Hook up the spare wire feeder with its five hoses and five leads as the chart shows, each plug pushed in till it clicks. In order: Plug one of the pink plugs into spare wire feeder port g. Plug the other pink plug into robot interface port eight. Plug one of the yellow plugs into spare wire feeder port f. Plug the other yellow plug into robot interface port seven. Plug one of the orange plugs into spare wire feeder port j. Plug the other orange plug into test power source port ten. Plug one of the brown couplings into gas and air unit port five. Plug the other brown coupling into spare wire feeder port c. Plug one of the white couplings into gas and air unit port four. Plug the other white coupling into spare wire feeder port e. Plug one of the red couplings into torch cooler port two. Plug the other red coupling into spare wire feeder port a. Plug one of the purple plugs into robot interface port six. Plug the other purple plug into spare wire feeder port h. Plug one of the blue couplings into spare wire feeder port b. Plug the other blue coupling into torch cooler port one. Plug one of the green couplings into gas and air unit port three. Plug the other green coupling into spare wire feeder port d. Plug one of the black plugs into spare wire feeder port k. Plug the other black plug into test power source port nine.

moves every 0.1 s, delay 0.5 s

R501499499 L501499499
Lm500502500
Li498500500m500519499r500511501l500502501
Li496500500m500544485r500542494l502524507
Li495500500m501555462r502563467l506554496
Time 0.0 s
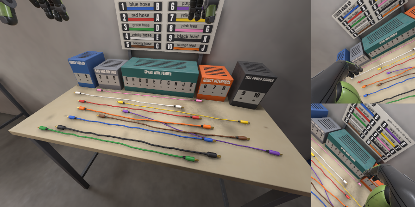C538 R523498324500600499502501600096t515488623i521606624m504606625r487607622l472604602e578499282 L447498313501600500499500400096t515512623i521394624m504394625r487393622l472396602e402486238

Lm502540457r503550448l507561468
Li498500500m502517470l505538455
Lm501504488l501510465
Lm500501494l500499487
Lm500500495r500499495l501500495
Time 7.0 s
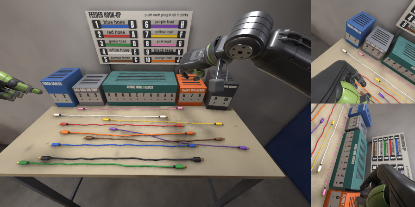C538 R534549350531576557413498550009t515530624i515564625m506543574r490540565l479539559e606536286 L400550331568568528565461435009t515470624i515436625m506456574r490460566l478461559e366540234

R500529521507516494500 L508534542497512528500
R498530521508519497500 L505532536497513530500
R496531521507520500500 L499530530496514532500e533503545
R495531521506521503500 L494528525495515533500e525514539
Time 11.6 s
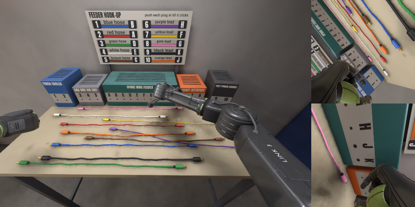C538 R538605385571571502498500600012t515528625i515566625m506544574r490540566l479539559e559563307 L373582323427536558432466435013t515472625i515434625m506456574r490460566l478461560e373521216

L471518560508477483500
L477514564505475489500
L486510563501475493500
L502507558495476496500e524527579
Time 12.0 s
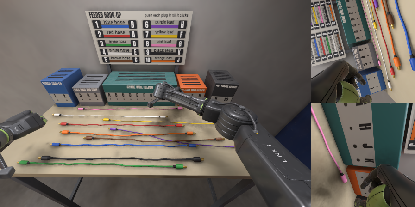C538 R538605385571571502498500600012t515528625i515566625m506544574r490540566l479539559e559563307 L372591331437551559435507424013t515472625i515434625m506456574r490460566l478461560e368540216

L516506551490479498500e533518579
L530504539486484499500
L536504525484489498500
L535501514484493498500
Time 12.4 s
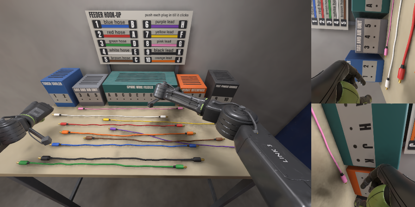C538 R538605385571571502498500600012t515528625i515566625m506544574r490540566l479539559e560563307 L360600355434562544467529410013t515472625i515434625m506456574r490460566l478461560e366557240

L529500508487497499500
L517500503493499499500
hold
hold
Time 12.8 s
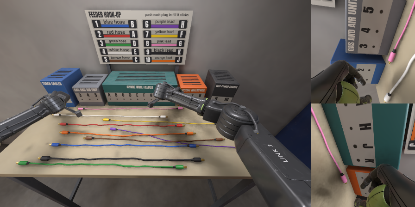C538 R538605384571571502498500600012t515528625i515566625m506544574r490540566l479539559e560563307 L365604376428568515496518402013t515472625i515434625m506456574r490460566l478461560e378565271

hold
Lt501488500i504490500
Lt504477496i504485502
Lt503479495i505485501
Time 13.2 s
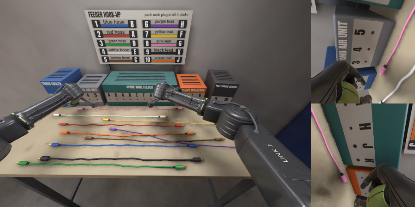C538 R538605384571571502498500600012t515528625i515566625m506544574r490540566l479539559e559563307 L376605381429571498503500400013t515472625i515434625m506456574r490460566l478461560e388565284

L501498498i503485500
Li502488499
hold
hold
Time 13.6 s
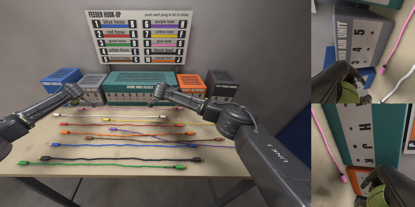C538 R538605384571571502498500600012t515528625i515566625m506544574r490540566l479539559e560563307 L376605381429571498503500400011t515470625i516432625m506456574r490460566l478461560e388565284

hold
hold
Rt503521496i504510500
Rt504526493i504516502
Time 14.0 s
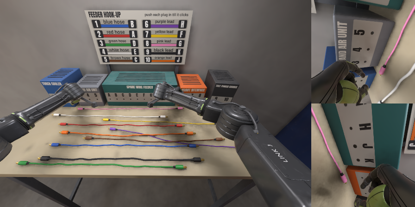C538 R538605384571571502498500600012t515528625i515566625m506544574r490540566l479539559e560563307 L376605381429571498503500400001t518450620i521411626m506456574r490460566l478461560e388565284

Rt504524493i505516502
Ri503516500
Ri502516499
hold
hold
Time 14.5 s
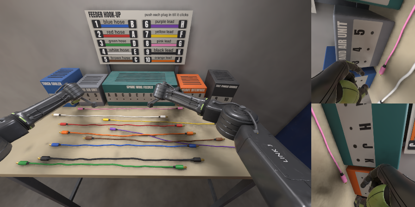C538 R538605384571571502498500600005t516538623i517572625m506544574r490540566l479539559e560563307 L376605381429571498503500400002t518449620i521408626m506456574r490460566l478461560e388565284

hold
hold
R503509501 L502508504
R505520503500501500500 L502519509500501500500
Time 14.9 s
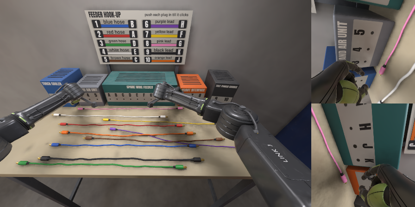C538 R538605384571571502498500600000t519555617i521594626m506544574r490540566l479539559e560563307 L376605381429571498503500400002t518449620i521408626m506456574r490460566l478461560e388565284

R506529504 L503528512500502501500
R506531504500501500500t500501500 L502531511500502501500
R504528502t500501499 L502529506
R502522500500500500500 L502522501
R501513498 L501513499
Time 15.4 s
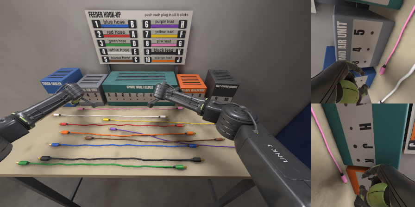C538 R538606385571571502498499600000t519556617i521597626m506544574r490540566l479539559e559563307 L376606381430571498503500400002t518449620i521408626m506456574r490460566l478461560e389565285

R501505498 L501505499
Ri500500499
R501501499i501501499
Rt500499500i502501499 L501500499i501501500
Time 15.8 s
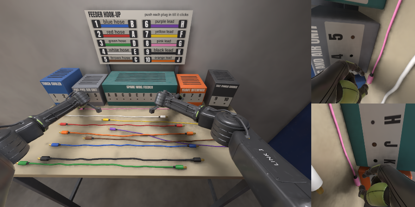C538 R540619386571571500500500600000t519556617i521597626m506544574r490540566l479539559e556570305 L377619386429571499501499400002t518449620i521408626m506456574r490460566l478461560e394571288

Li502501500
Rt497481506i495491500 Lt498517504i496507500
R501498499t496471508i495483501 L501498499t497523504i495514500
R501497499i495483501 L501496498i495514500
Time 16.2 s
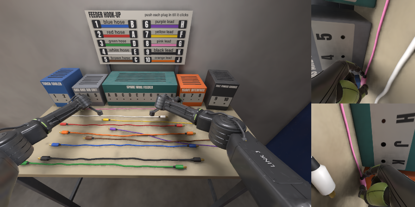C538 R540623387571571500500500600000t519556616i520597626m506544574r490540566l479539559e555572305 L377623386429570500501500400003t518449620i520408625m506456574r490460566l478461560e395573289

R501496498t498481502i499486500 Li498512500
Rt499485501i500488500 Li500512500
R500498498t499499500i500488500 L502498499t500500501i500503500
Rt500502500i500495500 Lt501492499i501506499m500500499r500500499l501500499
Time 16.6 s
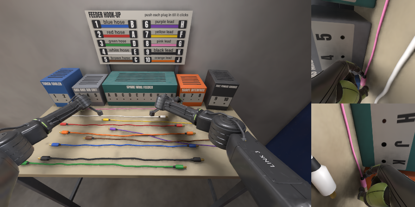C538 R540623387571571500500500600006t518547620i518593625m506544574r490540566l479539559e555572305 L377623386429571500501500400009t517458622i518411625m506456574r490460566l478461560e395573289

R500499499t500505500i500494500 L502499499t500501500i500505500m499500500r500499500l501500500
R500499499 L502499499t501493498i501510498m500500499r500500499l500500499
R500500499t501511497i501488497m500500498r500500499l500500499 Lt499505500i499502500m500500501r500500501l500500501
R500500499t500505499i500494499m500500499r499500500l501500500e495497501 L502499498t500496499i500505499m501500500r500500499l500500499
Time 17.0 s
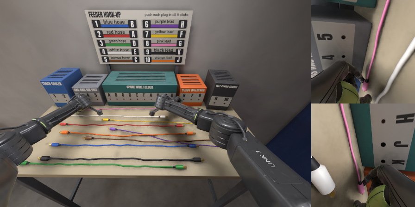C538 R540622386571571500500500600023t515521625i515574625m506543574r490540566l479539559e555572305 L377622386429571499501500400015t515472624i515428625m506456574r490460566l478461560e395572288

R500500498t500500501i500502500m500500501r500500501l500500501 Lt499505501i499498501m500500501r500500501l500500501
Rt499496501m500500501r500500501l500500501 L501499499
Rt500497501 L501499499
Rt500499500
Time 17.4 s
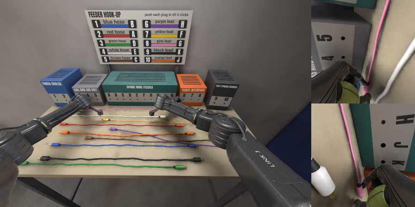C538 R540622386571571500500500600014t515526625i515567626m506543574r490540566l479539559e555572305 L377623386429571499501500400007t516468623i516435624m506456573r490460565l479461559e395572288

L501500499
R501500499 L501501499e502497501
R501501499
R501501499 L501499499
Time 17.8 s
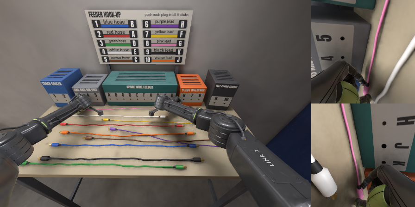C538 R539623386571571500500500600011t515528624i516566625m506543574r490540566l479539560e554571305 L378623386429570499501500400011t515471624i515434625m506457574r490460566l478461560e395573289

Lt501501500
hold
hold
R501500499t501505500i500497500 L501499500t501496500i500505500
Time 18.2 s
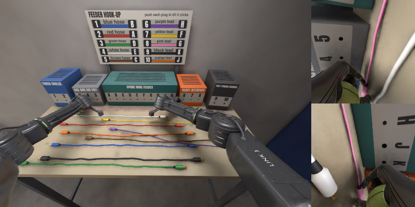C538 R539623387571571500500500600012t515527624i516566625m506543574r490540566l479539560e554571305 L378624386429570499501500400012t514472624i515434625m506456574r490460566l478461560e395572289

R500500500 L501499501
Rt501505500i500497500 Li501505500
Rt501505500i500496500 Lt501496500i501506500
Rt501505500i500496500 Li501506500
R500498499t501505500i501495500 L501498498t500496500i501507499
R499491498t501505500i501495500 L503490496t500501500i501505499
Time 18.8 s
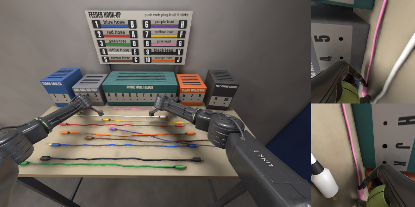C538 R539623387571571500500500600012t514528624i515566625m506543574r490540566l479539560e554571306 L378624386429570499501500400012t514472624i515434625m506456574r490460566l478461560e396572289

R497482496t501506498i501494498l500500499 L505480493t501490497i502512496m500500499r500500498l501500498
R493473493t502514495i502486495m500500497r500500497l500500497 L509471488t502480493i503519493m500500497r500500497l501500497
R490472491i502487495l501500497 L512471484t502485495i502512495r500500497
R493481493t502514495m500500497r500500497 L508480489t502485495i502513495m500500497r500500497l501500497
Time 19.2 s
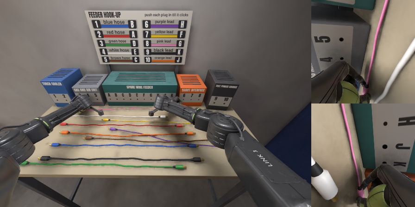C538 R539623387571571500500500600004t514534625i515563626m506543574r490540566l479539560e553571305 L378624387429570500501500400005t515468624i515439626m506456574r490460566l478461560e396572290

Rm500500497r500500497l501501497 L503491496t502483494i503516494m500500497r500500497
Rm500500497r500500497 Lt502485495i503515495m500500497r500500497l500500498
Rm500500497r500500497 Lt502488496i502512496m500500497r500500497l500500498
Rm500500497r500500497l500500498 Lm500500497l500500498
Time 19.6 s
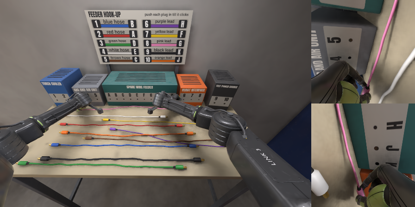C538 R537617386571571500500500600002t515535625i516561625m506543573r490540565l478539559e555568306 L380617384429571500501500400003t515467624i516442625m506456573r490460565l479461558e393569287

Lm500500497r500499497l500499498
R501498498i502487496m500500497r500501497l500500498 Lm500500497l500499498
R501498498 L501497498
R501498498 Lm500500497r499499499l500499499
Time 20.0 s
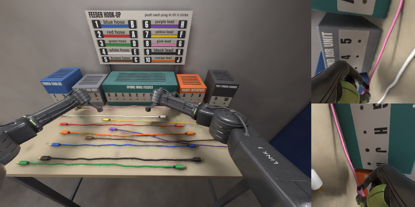C538 R535613385571571500500500600001t515536624i516561625m507544569r490540561l479540555e555567306 L381612382429571499501500400002t515466624i516442626m506456569r490460561l479461555e391568286

Rm500501498r499501499l500501499 L501498499
hold
Lm500499499r500499499l500499499
Rr500502499l500501499
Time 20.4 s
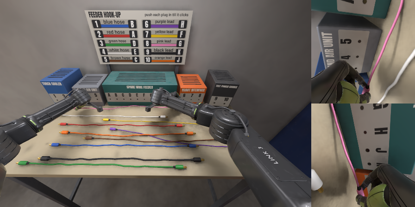C538 R535613384571571500500500600001t515536624i516561625m507544566r490540558l479540553e555567306 L381612382429571499501500400003t515467624i516442626m506456566r490459558l479460553e391568286

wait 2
R502488496501498500500 L507486495501503500500
R504476492502495500500 L514472492502506500500
R507464487503492500500 L519458488503509500500t502486496i502514495r500499499
R508459485502491500500e531478499 L522452486503511500500t503487496i502512495
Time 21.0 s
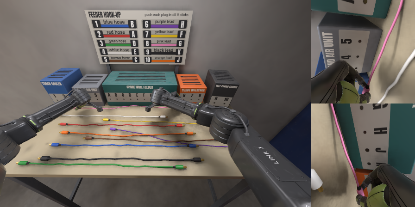C538 R535613384571571500500500600002t515536624i516561625m507545563r490542556l478542551e555566306 L381612382429571499501500400003t515467624i516442626m507455562r490458556l478458551e391568286

R509455485502490500500t502516494i502484494e531477497 L524449485503512501500t502486496i502514495
R509456485502489499500t502519493i502481493e532478494 L527451485503512501500t503483494i503516494
R513458483503486499500t503521492i503478492 L533455485503513501500t503480493i504519493
R516459482503484499500t503524490i504476490 L540460485502515501500t503478491i504522490e495485495
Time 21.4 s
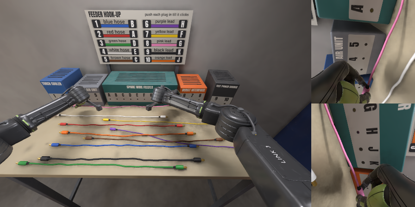C538 R536606382571570505494498600001t515536624i516561625m507545563r490543556l478542551e559564306 L385605380429571505495502400003t515467624i516442626m507455562r490458556l478458551e388566283

R519463482502482499500t504527488i505474488 L547468485502517501500t503475490i503525489
R520469483502481498500t504528487i503473487 L551474486502518501500t504473488i501527486
R521475483502480498500t508526488 L554481487501518502500
R522478484501480498500t512527488 L555483487501518502500t506476490i504524489
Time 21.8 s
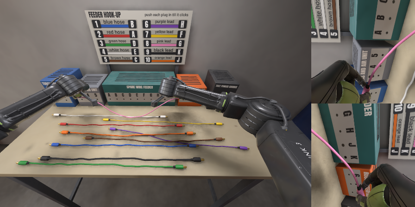C538 R539588377569569520478494597001t514536624i515561625m507545563r490543556l478542551e574555305 L396584375431569521477507403003t516466624i516442625m507455562r490457556l478458551e382560278

R522480485501480498500 L555486487501518502500t505479492i502521491
R522482485501480497500 L555485487501518502500t505487496i502513495e510493513
R522483485501480497500 L554485487501518502500t503488496i501512496
R523484486501480498500i505475489 L554485487501518502500
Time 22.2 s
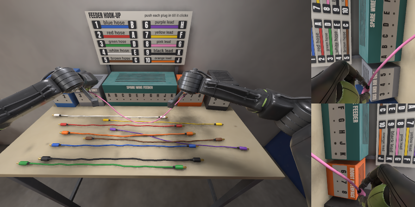C538 R546574371562567541452492587000t509538623i517559625m507545563r490543556l478542551e592549298 L416572370438567540453509412002t514465624i517442626m507455562r490457556l478458551e381556277

R522487488500480498500 L555486488501519502500t503488496
R521492491500480498500 L554486488501519502500
R521497496499480498500 L553486488501518502500e520491516
R519504501499480498500 L553490491500519502500e522490517
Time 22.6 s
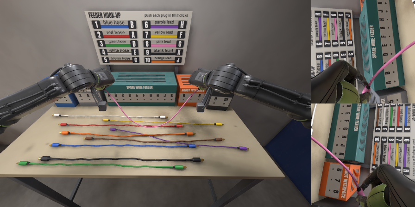C538 R554566365550564559428493569001t515536624i516559625m507545563r490543556l478542551e609548285 L440566365448564557431508428003t516466624i519442626m507455562r490457556l478458551e384554282

R515516510498482499500 L548503501499519502500
R511528518496485499500t503529487i505475488 L541518511497519501500
R506534523495488499500 L527532521495516501500t501485495i502516494
R502535524495491499500 L515539527495513500500t501483494i503519492
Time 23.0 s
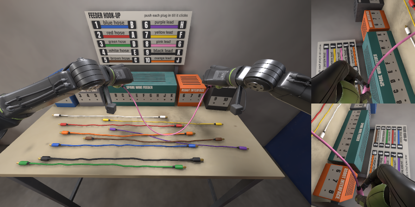C538 R562562361532562572411494545001t517536624i516559625m507545563r490543556l478542551e621548270 L464560361464562570414506450003t517466624i516441626m507455562r490457556l478458551e391551289

R501534523496492499500t502522491i503481492m500501499 L508543529495511500500t501480493i504521491
R501534523496492499500t501514495i502489496 L506544529495510500500t502477491i505524490
R502535523496492499500e483513523 L507543529495510500500t502474489i505526488
R502534522496492499500 L507542528495509501500t502473488i505527487
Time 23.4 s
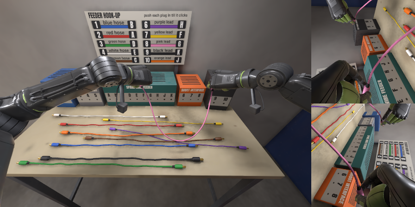C538 R568570367515565575402497522001t517536624i516559625m507545563r490543556l478542551e623550266 L484564363482563575403503475003t517466624i516441626m507455562r490457555l478458551e400550296

R502527518497494499500t501513496i502487496 L505535523496508501500
R501519512497496499500 L503524515497506500500i505527487
R500509505 L501511507
R498501500500499500500 Lt502481493i503521491
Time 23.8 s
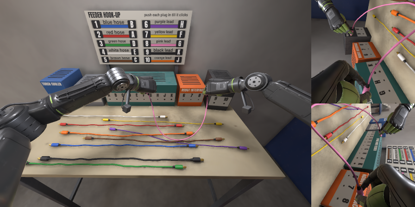C538 R569585377506570571400499510002t516536624i515561625m507546562r490543556l478542551e619556273 L489582376494569572400501491002t517466624i516442626m507455562r490457555l478458551e405558299

Lt501489497i501513496
L499499498
Lt502489496i500513495
Lt503487496
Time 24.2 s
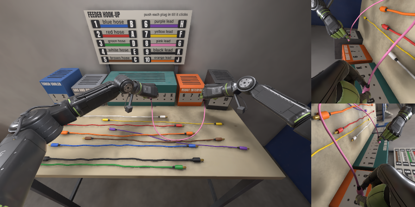C538 R570597384501573568400500502002t516536624i516561625m507546562r490543556l478542551e611561281 L492596384500573568400500501002t516465623i517442626m507455562r490457555l478458551e413563302

L498500499
R498499500 L497500499
L497500499
hold
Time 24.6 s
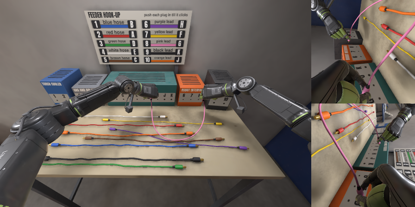C538 R570597384500573568400500501002t516536624i516561625m507546562r490543556l478542551e611562282 L492596385500573569400500501003t515467624i516442626m507455562r490457555l478458551e414564302

hold
hold
hold
hold
